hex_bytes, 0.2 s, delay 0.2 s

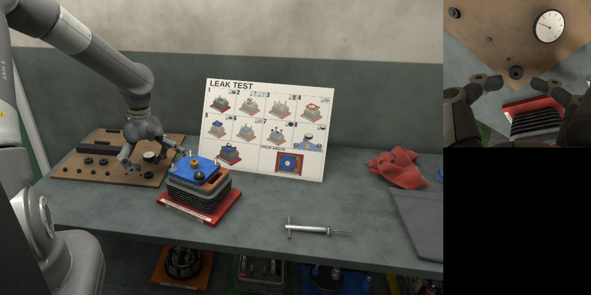R -236 567 827, 0 100 0, 80 0 60, 43, tips 0 -34 158, 30 125 157, 0 32 160, -30 125 156. Base. Camera 622, 0 52 86, 100 0 0

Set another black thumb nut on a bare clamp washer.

7F68068C5800800800B74800800800800800800800800800800800800800800800
